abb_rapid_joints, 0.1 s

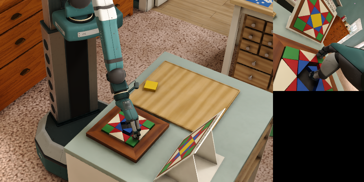R joints 8 50 100 -19 0, 697 -77 42, 19 -3 -98, 97 -14 19, 62, tips 15 8 124, 24 85 125, 7 85 125. Torso joints 644. Base. Camera 1789 -756 1352, -64 41 -65, 51 86 4
MoveAbsJ [8.2,50.3,100.4,-18.6,-0.2], vmax, fine, tool0;
g_MoveTo 61.8;
Set_thumb [14.9,8.3,124.1];
Set_index [23.8,85.2,125.3];
Set_middle [6.8,84.8,124.7];
Set_torso [644.4];
Set_base [0.0,0.0,0.0];

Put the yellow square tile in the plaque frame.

MoveAbsJ [8.5,51.0,98.6,-17.6,-0.1], vmax, fine, tool0;
Set_thumb [15.0,8.3,124.1];
Set_index [23.7,85.3,124.8];
Set_base [0.1,0.0,0.0];
